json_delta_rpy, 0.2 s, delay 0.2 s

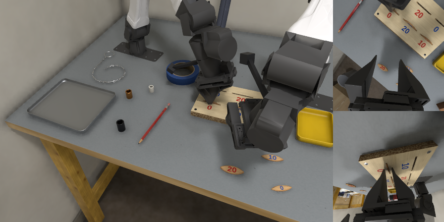R 228 70 32, -5 41 -91, -99 -12 0, 18. L 342 188 110, -17 -33 -93, -57 80 -18, 59. Camera 793 268 568, -61 -38 -70, -49 87 -5

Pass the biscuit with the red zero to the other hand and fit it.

{"right": {"position": {"x": 0.5, "y": -10.9, "z": 29.6}, "rotation": {"roll": 0.0, "pitch": -0.1, "yaw": 0.3}}}
